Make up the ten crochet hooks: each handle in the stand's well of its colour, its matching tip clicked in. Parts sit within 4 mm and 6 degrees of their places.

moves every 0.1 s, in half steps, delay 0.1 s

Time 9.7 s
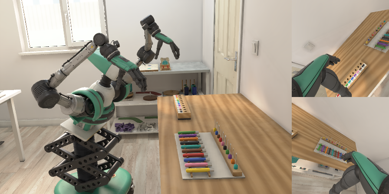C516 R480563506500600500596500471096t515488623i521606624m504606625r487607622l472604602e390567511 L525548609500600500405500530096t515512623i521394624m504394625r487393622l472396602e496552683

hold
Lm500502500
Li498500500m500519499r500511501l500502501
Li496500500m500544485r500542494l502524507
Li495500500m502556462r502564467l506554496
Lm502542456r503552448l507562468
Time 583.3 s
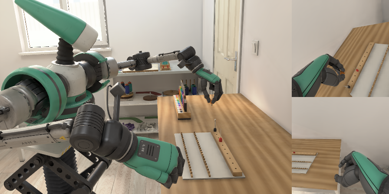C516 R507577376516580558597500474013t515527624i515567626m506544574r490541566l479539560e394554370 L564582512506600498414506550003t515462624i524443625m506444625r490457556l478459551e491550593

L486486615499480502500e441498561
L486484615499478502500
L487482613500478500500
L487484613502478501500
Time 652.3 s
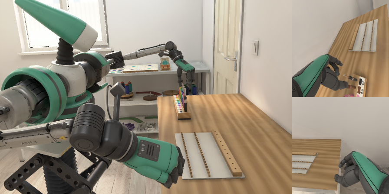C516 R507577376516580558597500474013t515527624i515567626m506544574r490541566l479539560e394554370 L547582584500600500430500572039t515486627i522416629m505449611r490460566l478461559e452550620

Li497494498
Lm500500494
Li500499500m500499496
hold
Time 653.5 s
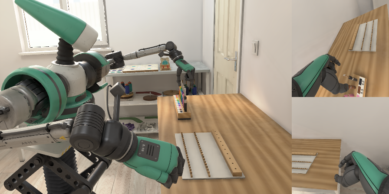C516 R507577376516580558597500474013t515527624i515567626m506544574r490541566l479539560e394554370 L547583584500600500430500572040t515490625i515413625m506456574r490460566l478461559e452550620

Li500511500
Lt500492500i500512500
Lt500492500i500512500
Lt500491500i500512500
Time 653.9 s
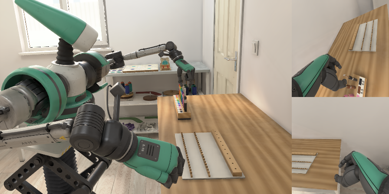C516 R507577376516580558597500474013t515527624i515567626m506544574r490541566l479539560e394554370 L547583584500600500430500572020t515477625i515427626m506457574r490460566l478461559e452550620

Lt500496499i500505499
Li500502500
Lt500499500i500502500
Lt501493498i501509498m500500499r500499499l501500499
Lt500500501i500502500m500500501r500499500l500500501
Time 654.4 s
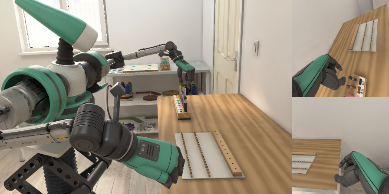C516 R507577376516580558597500474013t515527624i515567626m506544574r490541566l479539560e394554370 L547582584500600500430500572010t515471624i516436626m506456574r490460566l478461559e452550620

Lt500499500i500502500m500500501
Lt500494499i500506499m500500498r500500499l500500499
L500502500t500500501i499498500m501500500r500501500l501500500
L500504500t500501501m500500501
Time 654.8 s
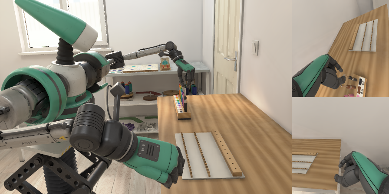C516 R507577376516580558597500474013t515527624i515567626m506544574r490541566l479539560e394554370 L547583584500600500430500572002t515466623i516442624m506456573r490459565l478461559e452550620

L500506500m500500501r500500501
L500506500
L499508502
L499508502
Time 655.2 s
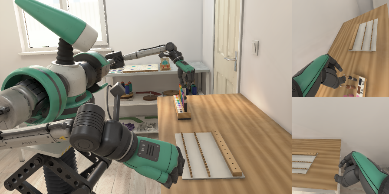C516 R507577376516580558597500474013t515527624i515567626m506544574r490541566l479539560e394554370 L547584584500600500430500572007t515469625i515437625m506456574r490460566l479461559e452550621

L500510500
L500510500
L500512500
L502512501
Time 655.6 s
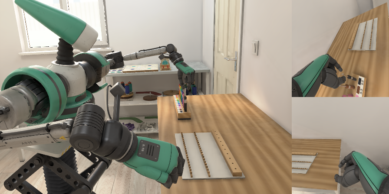C516 R507577376516580558597500474013t515527624i515567626m506544574r490541566l479539560e394554370 L547586584500600500430500572007t515469625i515437625m506456574r490460566l479461560e452550621

L502514501
L500514500
L500512500
L500512500
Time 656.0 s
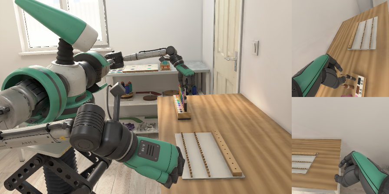C516 R507577376516580558597500474013t515527624i515567626m506544574r490541566l479539560e394554370 L547589584500600500430500572007t515469625i515437625m506456574r490460566l479461560e451550621

L499514502
L499514502
L502512501
L502510501
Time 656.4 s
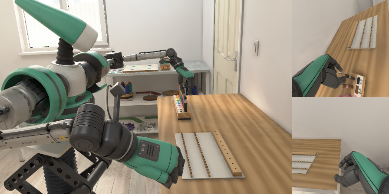C516 R507577376516580558597500474013t515527624i515567626m506544574r490541566l479539560e394554370 L547592584500600500430500572007t515469625i515437625m506456574r490460566l479461560e451550621

L500510500
L500510500
L500510500
L500510500
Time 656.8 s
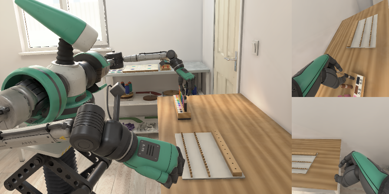C516 R507577376516580558597500474013t515527624i515567626m506544574r490541566l479539560e394554370 L547594584500600500430500572007t515469625i515437625m506456574r490460566l479461560e451550621

L500508500
L500506500
L499504502
hold
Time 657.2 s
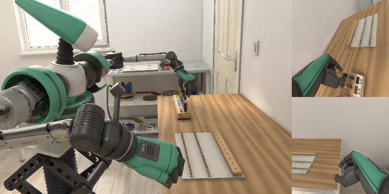C516 R507577376516580558597500474013t515527624i515567626m506544574r490541566l479539560e394554370 L548596584500600500430500572007t515469625i515437625m506456574r490460566l479461560e451550621

L500500500
L500500500
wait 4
L497500501
L494500500
hold
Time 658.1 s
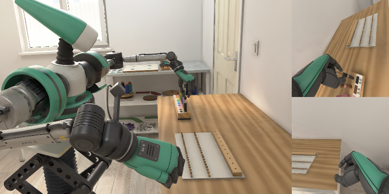C516 R507577376516580558597500474013t515527624i515567626m506544574r490541566l479539560e394554370 L547596585500600500430500572007t515469625i515437625m506456574r490460566l479461560e451550621

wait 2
Lt500495499i500501500
Lt500493499i500504500
Lt500493500
Lt500496500i501504500
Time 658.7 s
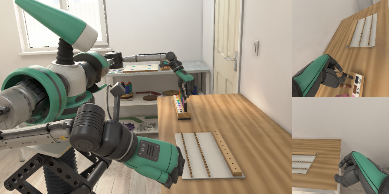C516 R507577376516580558597500474013t515527624i515567626m506544574r490541566l479539560e394554370 L547596584500600500430500572005t515467624i515438625m506456574r490460566l479461560e450550621

Lt500496500i501504500
Lt500501500i501504500
Lt500495499i500504499
Lt500493497i500506497m500500498r500500498l500500498
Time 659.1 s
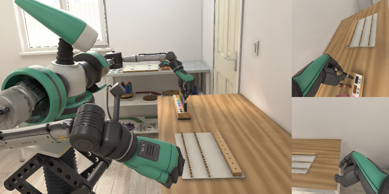C516 R507577376516580558597500474013t515527624i515567626m506544574r490541566l479539560e394554370 L547596584500600500430500572000t515462625i516442626m506457574r490460566l479461560e450550621

Lt501490497i501506498m500500497r500500497
Lm500500497l500500497
Lt501493498m500500497r500499498
Lr500499498
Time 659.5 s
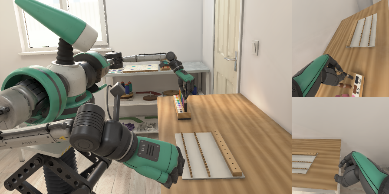C516 R507577376516580558597500474013t515527624i515567626m506544574r490541566l479539560e394554370 L547596584500600500430501572000t515460624i516443625m506456572r490460564l479460557e451550621

Lm500500498l500500499
Lm500500498r500500498l500499498
Lm500500498r499499498
Lm500500498r499499498l500499498
Lm500500498
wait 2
L499504502
L499508502
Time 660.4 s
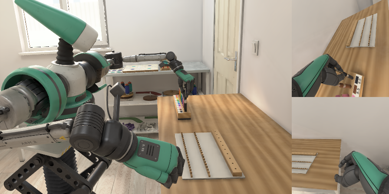C516 R507577376516580558597500474013t515527624i515567626m506544574r490541566l479539560e394554370 L547596584500600500430501572000t515460624i516443625m506456567r490458560l478459554e450550621

L499510502r500500499
L499514502i500507498
L500516504m500500501r501500500
L500518504r500500501l501501501
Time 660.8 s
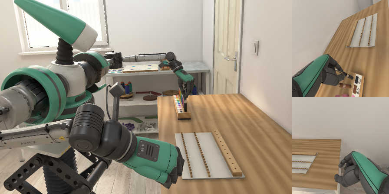C516 R507577376516580558597500474013t515527624i515567626m506544574r490541566l479539560e394554370 L547597585501600499430501572000t515460624i516443625m506456567r490458559l478459554e450550621

Li501507498m500500502
L499516502t502494499r500500501
Lt502495499r500500501l500500501
Lm500500501
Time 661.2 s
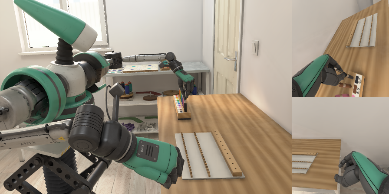C516 R507578376516580558597500474013t515527624i515567626m506544574r490541566l479539560e394554370 L547597585501600499430501572000t515460624i516442626m507456568r490458560l479460555e450550621

hold
L499518504500500500500
L496520505498500499500
L496522505498500499500
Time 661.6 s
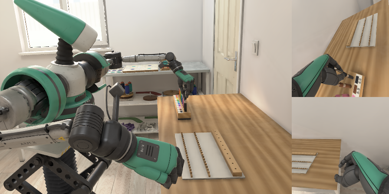C516 R507578376516580558597500474013t515527624i515567626m506544574r490541566l479539560e394554370 L547597585502600499430502572000t515460624i516442626m507456569r490458561l478460555e450550621

L496522505496500499500
L495524507
L495524507498502499500t500494498
L496524505498502499500
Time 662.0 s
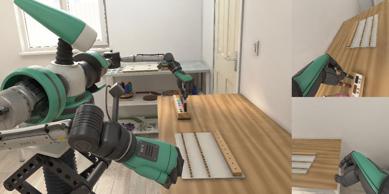C516 R507577376516580558597500474013t515527624i515567626m506544574r490541566l479539560e394554370 L546597586505600497430506571000t515460624i516442626m507456569r490458561l478460555e448550622

L496526505498500499500
L496526505497500501500
L496526505
hold
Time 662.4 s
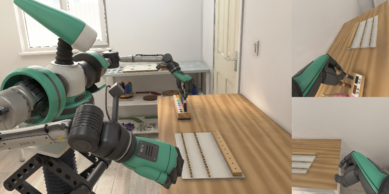C516 R507577376516580558597500474013t515527624i515567626m506544574r490541566l479539560e394554370 L546597586507600494431509571000t514459624i516441626m507456569r490458561l478460555e446549622

L496528505
hold
hold
hold
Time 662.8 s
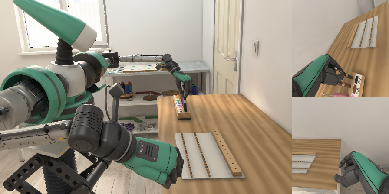C516 R507577376516580558597500474013t515527624i515567626m506544574r490541566l479539560e394554370 L545597586507600494431510571000t514459624i516441626m507456569r490458561l478460555e446549622

L500528504500500504500
L500528506499500504500
L501530507498502506500
L501526507498502506500
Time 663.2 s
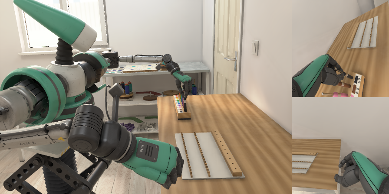C516 R507578376516580558597500474013t515527624i515567626m506544574r490541566l479539560e394554370 L545598586507599493431510571000t514459624i516441626m507456569r490458561l478460555e446549622

L501524507498500506500
hold
L502524505500500504500
L500524504
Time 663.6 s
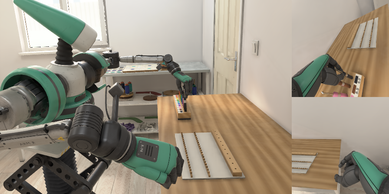C516 R507577376516580558597500474013t515527624i515567626m506544574r490541566l479539560e394554370 L546598587506599491431511571000t514459624i516441626m507456569r490458561l478460555e446549622

hold
hold
L500516500506500507500
L502508494512500509500
L504504491512500507500
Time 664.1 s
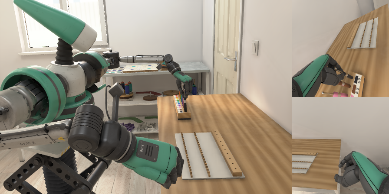C516 R507577376516580558597500474013t515527624i515567626m506544574r490541566l479539560e394554370 L546598587505600492430509571000t514459624i516441626m507456569r490458561l478460555e447550622

L504500489512500507500
L503500493
L501500496
Lt502493498i501506498
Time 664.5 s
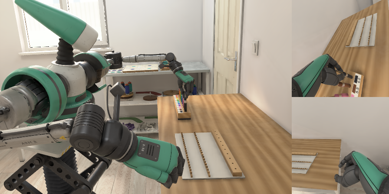C516 R507577376516580558597500474013t515527624i515567626m506544574r490541566l479539560e394554370 L546598585500600499430501572000t514460624i516443626m507456569r490458561l478460555e450550621

Lm500500499
Lt501494498i501504498r500500499
Lt500498499i500501499r500500499
Lt500501500i500499500m500500501r500500501
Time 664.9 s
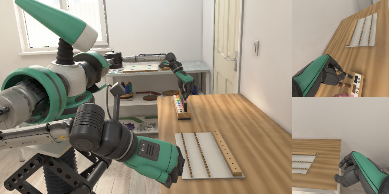C516 R507577376516580558597500474013t515527624i515567626m506544574r490541566l479539560e394554370 L546598585500600499430501572000t515460624i516442625m507456569r490459561l478460555e450550621

Lm500500501r500500501
Lt500502500i500498500
Lt500503500i500498500
Lt500508500i499494500m500500501l500500501
Lt500510500i499492500m500500502r500500502l500500502
Li499495500l500501503
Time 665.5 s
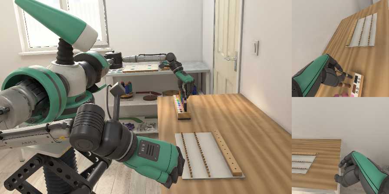C516 R507577376516580558597500474013t515527624i515567626m506544574r490541566l479539560e394554370 L546598585500600499430500572002t515464624i516439625m507456570r490459561l478460556e450550621

Lm500500502r500500502
L500498500m500500502r500500502
L499486502l501500501
L499470502m499500502r500501501
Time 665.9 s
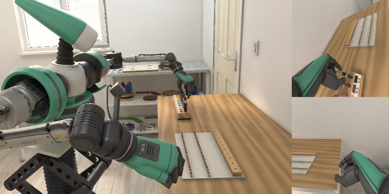C516 R507577376516580558597500474013t515527624i515567626m506544574r490541566l479539560e394554370 L546598585500600499430500572012t515472624i515434625m507456572r490459564l478461558e450550621

L500448500r500501501
L498428499l500500501
L492416503500494500500
L482412508500488500500r500500501
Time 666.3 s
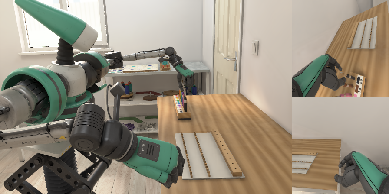C516 R507577376516580558597500474013t515527624i515567626m506544574r490541566l479539560e394554370 L546590585500600499430501572012t515472624i515434625m506456574r490459565l479461559e451550621

L466422515500482500500
L453438520502478501500e462496509
L456456519502482501500e463500507
L468472515500490500500e473500504
